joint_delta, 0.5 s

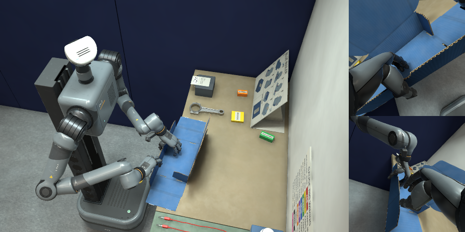R joints -25 43 -6 140 79 -56 -50, 360 -138 913, 16 36 -92, 33 86 39, 31, tips 17 23 123, 26 71 125, 6 71 124, -15 71 121. L joints -6 13 -48 116 -15 -82 43, 399 31 825, -14 1 -99, -99 8 14, 65, tips 17 -5 124, 27 -87 125, 6 -88 125, -16 -89 121. Torso joints 707. Base. Camera 709 -998 2406, -16 62 -77, 97 23 -2

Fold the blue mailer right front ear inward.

R292380593443713523025501t500500500i500500500r500501500 L504497502490510496496505t500501499i501493499m500497500r500500500
